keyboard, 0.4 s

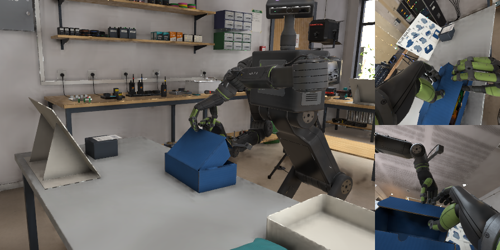R 86 278 1211, -56 -1 -83, -15 -98 11, 59, tips 14 10 124, 21 84 125, 4 84 125, -12 84 121, -27 87 109. L 62 243 1159, -7 100 2, 99 7 -15, 30, tips 15 -24 125, 21 -69 125, 4 -70 126, -12 -70 122, -27 -72 109. Base. Camera 1202, 0 20 98, 100 -1 0

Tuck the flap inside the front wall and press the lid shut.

R> a6 r12 s11 L> f6 s1 l3 x1 middle 0 1 0
